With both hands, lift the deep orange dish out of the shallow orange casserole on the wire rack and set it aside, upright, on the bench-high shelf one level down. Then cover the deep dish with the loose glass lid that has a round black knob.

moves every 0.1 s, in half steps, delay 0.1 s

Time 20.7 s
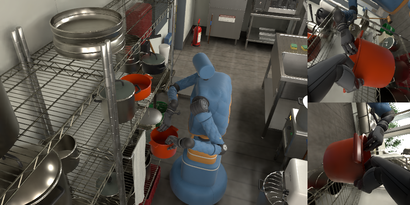C538 R510852619438578489507492401000t517538623i524552624m506558625r486565621e542826724 L522852575445584501530521407000t517466623i524453623m506448624r486457556e615851572

R504532503e492552497 L504536503e497536504
R504530503e493552495 L504532501e496536503
R504524503e491548495 L502524500e494534499
R502516502e491540495 L502518502e494528497
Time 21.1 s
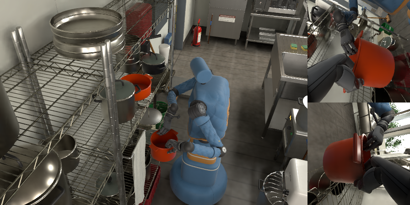C538 R510861619438578489507492401000t517538623i524552624m506558625r486565621e540838724 L523861575445584501530521407000t517466623i524453623m506448624r486457556e615859573

R502508502e497530496 L504510503e496518499
R504500503e501518496 L504502503e498510500
Re500506498 L504496501e498502500
Le498500498
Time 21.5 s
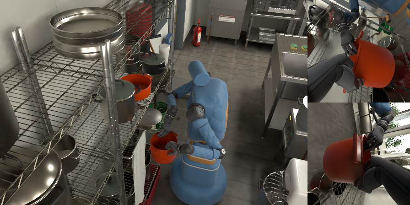C538 R510865619438578489507492401000t517538623i524551624m506558625r486565621e539845723 L523865575445584501530521407000t517466623i524453623m506448624r486457556e615863574

hold
hold
R501492504 L502494502
R495490507t504524489m500486492 L495492505
R486488512500504502500e489482509 L485490510500502500500
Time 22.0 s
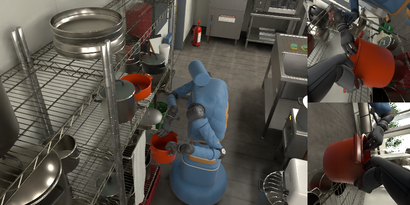C538 R510865619438578489507492401000t517538623i524552624m506558625r486565621e539846723 L523865575445584501529521407000t517466623i524452623m506448624r486457556e615863574

R471486520500506502500e479466517 L465486518500504500500
R458484527500508500500e476456525 L448484523502504500500
R445482533498510500500e474444531 L432480529502506500500
R434478538498510500500e476438531 L421478534500508502500
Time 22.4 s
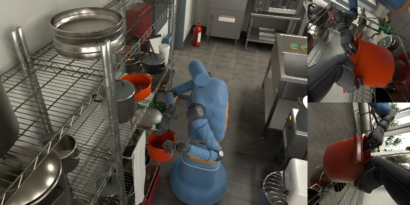C538 R504864623438578491504493400000t517538623i524552624m506558625r486565621e536840726 L515864578446584503527521406000t517466623i524453623m506448624r486457556e609863568

R430476537498512500500e483452524 L417478533500510502500
R431478535498512500500e490466515 L415478531502510500500
R430480529500512500500e489458509 L414478527502510500500
R428478527500514502500e490456501 L412478523500510502500
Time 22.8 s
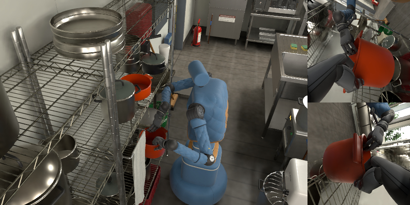C538 R489861630438578495497492400000t517538623i524551624m506558625r486565621e532830732 L497861584446584507520521404000t517466623i524453623m506448624r486457556e590861556

R430478527498514502500e494470497 L412478523500510502500
R431478531498512502500e496480497 L416478527502510502500
R435480534500512502500e496484497 L421478532502508502500
R439484534500510502500e496488497 L427484535500506502500
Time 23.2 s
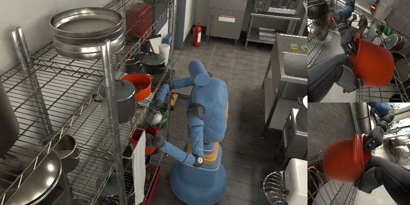C538 R474859635437578501489492401000t517538623i524551624m506558625r486565621e531823732 L478859590447584512512521403000t517466623i524453623m506448624r486457556e570855549

R452500530498508500500e500498498 L442498528500504502500
R467516524498506500500e503508496 L461514521500504502500
R484526514e503516494 L480522511
R495526507500504502500e503518492 L491524507
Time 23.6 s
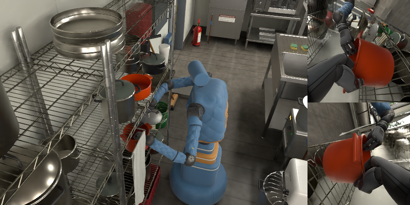C538 R462861641438578504484492402000t517538623i524551624m506558625r486565621e531823732 L464861596447584514507520402000t517466623i524453623m506448624r486457556e557849546

R501522504e503516492 L499520504502498500500
R504516503e503514494 L502514500
R504512503e503512494 L504510501
R502508502e503508494 L502504502
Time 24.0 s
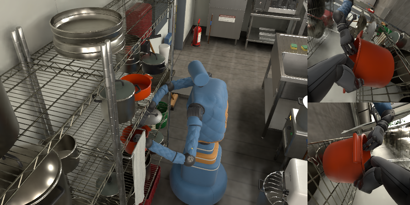C538 R461867642437578504483492402000t517538623i524551624m506558625r486565621e531826731 L463868596447584514507521402000t517466623i524453623m506448624r486457556e557852548

R504502503e503504494 L504500501
R502506502t503519492i500493497m500489495r500497499e501502494 L502504500500500500500t504482494i499508496m500513492
Rt501507498i500498499m500496498r500499500e501502496 Lt502494499i500503499m500505498
R502504502t501500500i500501500m500501500r500501500 Lt500501500i500499500m500499500
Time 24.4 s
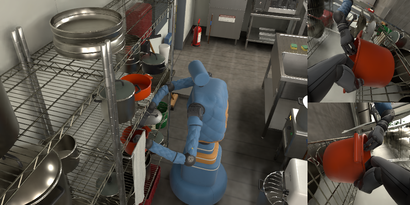C538 R461869642437577504484492402000t517537623i524551624m506557625r486565621e532827731 L463869596447583514506521402000t517466623i524453623m506448624r486457556e558852548

Rt501499500i500501500m500502500r500502500 Lt501501500i500499500m500499500
Rt501498500i500502500m500503500r500502500 Lt501502500i500498500m500498500
R502502502500500500500t500498500i500502500m500503500r500502500 Lt501502500i500498500m500498500
R504498501t500494500i501509500m500506500r500505500 Lt500506500i501492500m500493499r500501502
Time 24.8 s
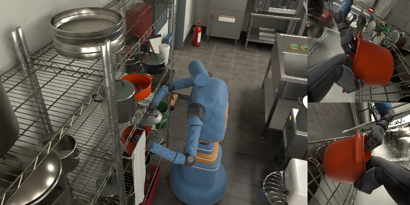C538 R461870642437578505483492402004t517535623i524553624m506560625r486567621e532827731 L463870596447584514507521402003t517468623i524450624m506446625r486457556e558852548

Rt500492500i501511500m500507500r499507500 L504496503t500507500i501486500m500487499r500501505
Rt500495500m500504500r499507500 Lt500504500i501487501m500490500
Ri501506501r500502500 Lt500500501i501491501r500501505
Rr500498500 Lt500498500m500500501r500501505
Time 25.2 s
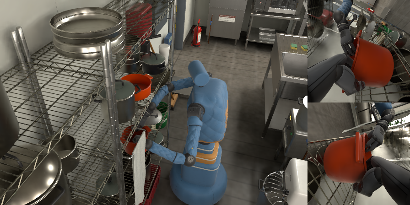C538 R461870642437578505483492402019t517529623i525563624m506566625r485574621e532827731 L463870596447584514507521402021t517474623i525439624m506435624r487458560e558852548

Rr500496500 Lt500498500r500501505
Rr500495500 Lr500501504
Rr500495500 Li500499500
Rr500495500
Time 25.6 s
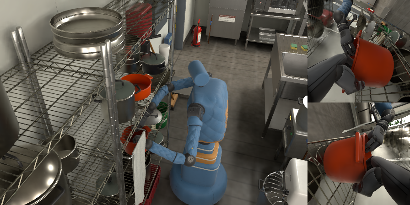C538 R461870642437578504483492402021t517528623i525566625m506566625r485571621e532827731 L463870596447584514507521402021t517472623i525435624m506435625r487459566e558852548

Rr500496500
hold
R502496502
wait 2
R504490503t500499500 L504490501m500499499
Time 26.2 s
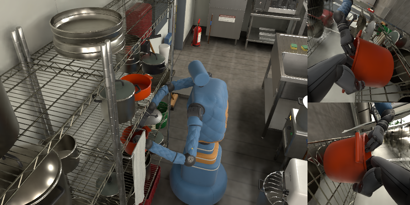C538 R461870642437578504483492402021t517528623i525566625m506566625r486567621e532827731 L463870596447584514507521402021t517472623i525434624m506435625r487460566e558852548

R506480501t500497500i500502500m500502500r500501500 L506480501t500502500i500498500m500498499
R508464501 L508464501m500498500
R510452501t500497500i500503500m500503500r500502500 L510450499t500503500i500497500m500497500
R514444502t500498500r500503500 L510440497t500503500i500497500m500497500
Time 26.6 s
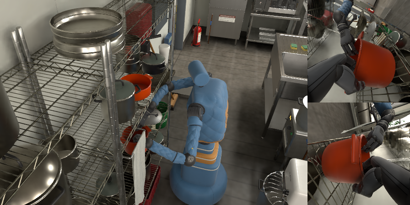C538 R461866642437578504483492402024t517526623i525567625m506567625r486567621e531825732 L463866596447584514507521402024t517473623i525433624m506433624r487460566e557851548

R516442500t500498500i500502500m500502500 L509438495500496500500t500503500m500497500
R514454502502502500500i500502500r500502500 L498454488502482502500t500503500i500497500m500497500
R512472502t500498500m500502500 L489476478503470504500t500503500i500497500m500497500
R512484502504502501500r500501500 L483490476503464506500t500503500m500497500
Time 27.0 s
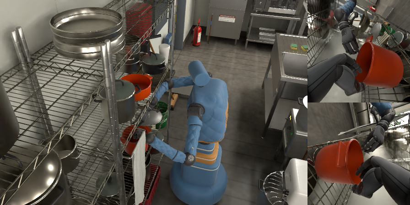C538 R464855642437578505482492402029t517524623i526569625m506569625r485570621e530820733 L464855594446583511512521403030t517477623i526430624m506430624r487460566e557848546

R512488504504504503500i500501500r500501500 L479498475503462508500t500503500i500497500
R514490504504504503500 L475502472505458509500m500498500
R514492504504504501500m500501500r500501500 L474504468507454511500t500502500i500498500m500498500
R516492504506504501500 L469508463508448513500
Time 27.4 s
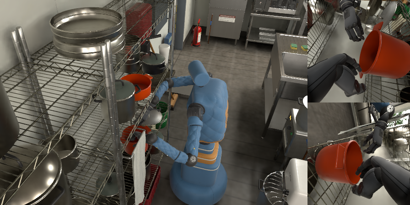C538 R466853643436577509480495402031t517523623i526571625m506571625r485571621e530818733 L459854588440580497539526411036t517480623i526427624m506427624r487460566e561852547

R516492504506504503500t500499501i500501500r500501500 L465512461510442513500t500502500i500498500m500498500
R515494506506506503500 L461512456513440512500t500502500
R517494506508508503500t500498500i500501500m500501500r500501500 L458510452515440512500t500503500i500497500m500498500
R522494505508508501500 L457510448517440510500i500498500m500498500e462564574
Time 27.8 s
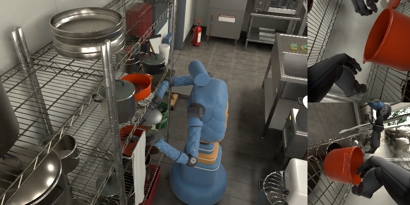C538 R469852644436575514477499403033t517522624i526572625m506572625r485572621e530817733 L450857578439576478569537437040t517481623i526425624m506425624r487460566e562861554

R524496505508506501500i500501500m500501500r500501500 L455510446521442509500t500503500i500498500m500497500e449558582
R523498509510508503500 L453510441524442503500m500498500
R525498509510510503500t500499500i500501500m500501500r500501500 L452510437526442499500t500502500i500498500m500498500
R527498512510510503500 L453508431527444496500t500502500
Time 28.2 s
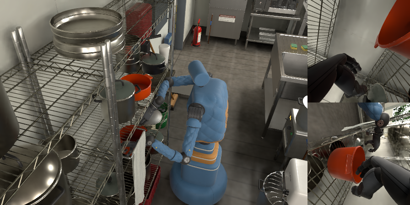C538 R473851645436573523471504404035t517521623i526572625m506573625r485573621e530816732 L440860565448578465586547479046t517484623i526422624m506422624r487460566e552873570

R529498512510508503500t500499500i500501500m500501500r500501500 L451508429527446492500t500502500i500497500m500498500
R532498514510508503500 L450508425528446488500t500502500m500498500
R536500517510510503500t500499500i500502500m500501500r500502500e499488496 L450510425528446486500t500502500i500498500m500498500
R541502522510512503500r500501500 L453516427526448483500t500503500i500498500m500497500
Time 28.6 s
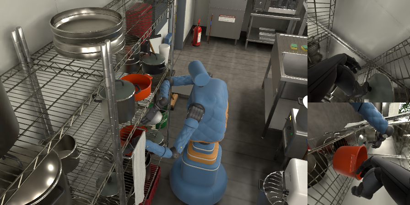C538 R479852648436570532465510407037t517520623i526573625m506574625r485574621e529814732 L430863549468588465587542525050t517486623i527420624m506420624r487460566e533870580

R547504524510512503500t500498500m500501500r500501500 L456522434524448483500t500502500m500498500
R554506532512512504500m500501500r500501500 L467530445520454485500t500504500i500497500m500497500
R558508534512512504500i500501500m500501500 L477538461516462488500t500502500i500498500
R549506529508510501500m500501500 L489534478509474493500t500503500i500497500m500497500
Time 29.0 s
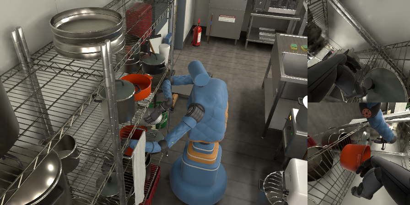C538 R489853654437565543456516411040t516519623i526575625m506575625r485575621e529813732 L421869535491596475574523563055t516489623i527418624m506417624r487460566e514855584

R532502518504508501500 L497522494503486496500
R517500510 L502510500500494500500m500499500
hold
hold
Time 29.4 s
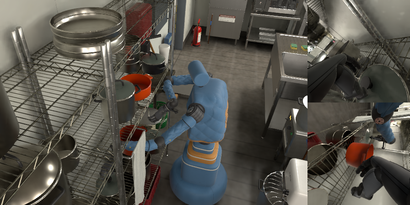C538 R496854658439563548451519415041t516518623i526576625m506576625r485576621e529813733 L419875532498598478566518573060t516492623i527415624m506415624r487460566e509850585

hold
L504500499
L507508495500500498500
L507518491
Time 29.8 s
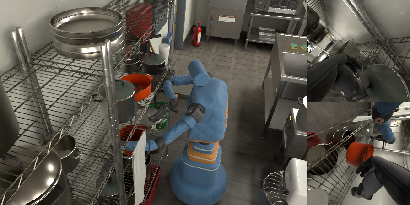C538 R496854658439563549451519415041t516518623i526576625m506576625r485576621e529813733 L419876532498598478566518573060t516492623i527415624m506415624r487460566e509851585

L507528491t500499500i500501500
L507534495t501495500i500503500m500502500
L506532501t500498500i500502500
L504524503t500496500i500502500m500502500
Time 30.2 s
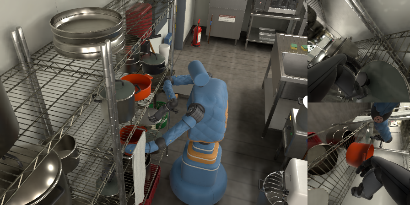C538 R496854658439563549451519415041t516518623i526576625m506576625r485576621e529813732 L420883530498598479566517573057t517490623i527417624m506416624r487460566e511852584

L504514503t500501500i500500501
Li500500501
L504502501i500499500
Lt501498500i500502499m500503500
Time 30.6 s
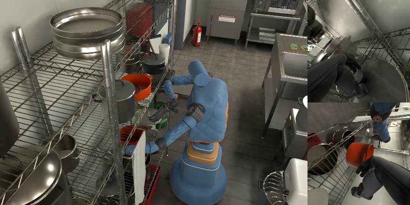C538 R496854658439563549451519415041t516518623i526576625m506576625r485576621e529813732 L420886530498598479566517573055t516488623i527417625m506417624r487460566e511852584

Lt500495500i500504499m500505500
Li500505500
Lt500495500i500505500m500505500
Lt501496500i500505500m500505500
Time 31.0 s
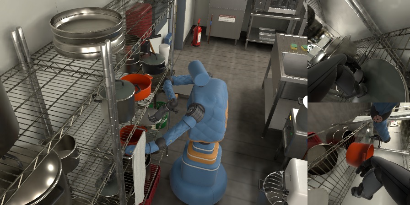C538 R496854658439563549451519415041t516518623i526576625m506576625r485576621e529813732 L420886530498598479566517573048t516486623i526421624m506421624r487460566e511852584

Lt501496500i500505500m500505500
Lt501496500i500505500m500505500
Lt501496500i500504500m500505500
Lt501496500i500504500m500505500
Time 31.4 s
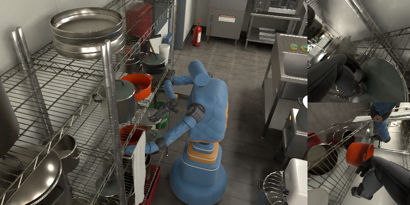C538 R496854658439563549451519415041t516518623i526576625m506576625r485576621e529813732 L420886530498598479566517573039t516483623i526427624m506427624r487460566e511852584

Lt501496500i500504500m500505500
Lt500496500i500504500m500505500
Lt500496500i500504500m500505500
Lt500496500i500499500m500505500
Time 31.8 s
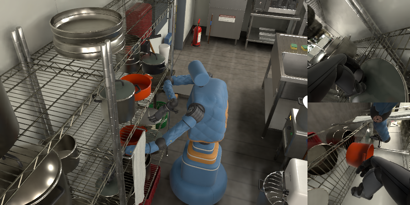C538 R496854658439563549451519415041t516518623i526576625m506576625r485576621e529813732 L420886530498598479566517573031t516479623i526431625m506433624r487460566e511852584

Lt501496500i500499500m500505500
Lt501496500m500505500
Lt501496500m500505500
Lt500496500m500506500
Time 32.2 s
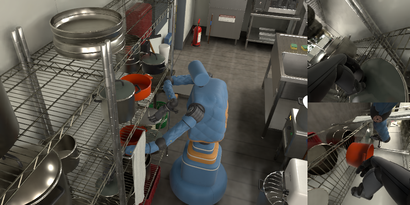C538 R496854658439563549451519415041t516518623i526576625m506576625r485576621e529813732 L420886530498598479566517573025t516476623i526430625m506438625r487460566e511852584

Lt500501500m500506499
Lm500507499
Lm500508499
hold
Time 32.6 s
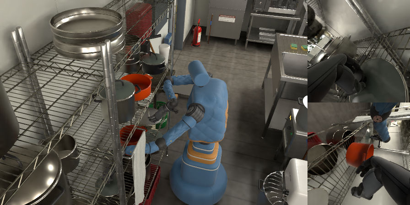C538 R496854658439563549451519415041t516518623i526576625m506576625r485576621e529813732 L420886530498598479566517573023t516476623i526430625m506442626r487460566e511852584

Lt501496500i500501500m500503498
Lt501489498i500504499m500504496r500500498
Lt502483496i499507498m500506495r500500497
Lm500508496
